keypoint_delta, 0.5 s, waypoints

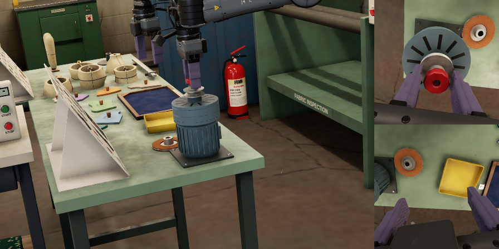R -156 387 1878, 0 100 0, -53 0 85, 94. L -30 427 1675, 0 100 1, -25 -1 97, 44. Base. Camera 644, -3 31 95, 99 11 0

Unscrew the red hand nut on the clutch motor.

R500500500 L500500500505500479495500520 B500500500
